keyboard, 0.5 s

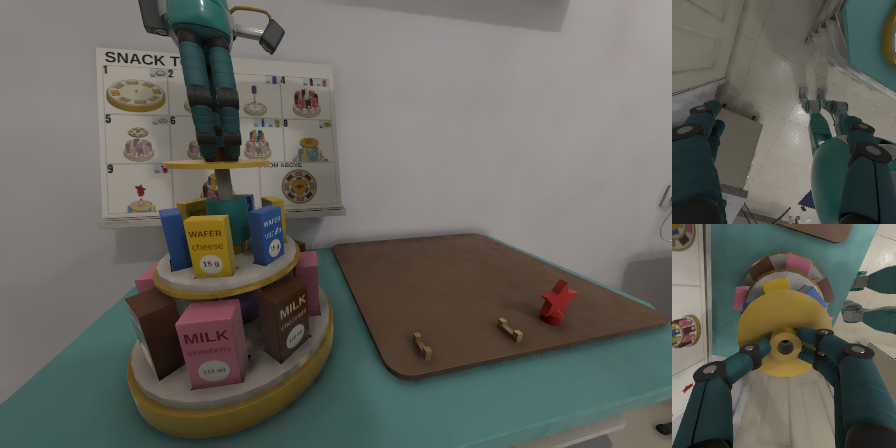R -134 -5 273, 1 100 0, 48 -1 -88, 25, tips 0 -21 145, 12 21 146, -12 20 146. L -384 -58 -111, 0 100 0, 82 0 57, 126, tips 0 75 145, 12 -74 147, -12 -74 147. Base. Head -35 18. Camera 264, 0 31 95, 100 0 0

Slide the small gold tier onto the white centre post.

R> f8 x15
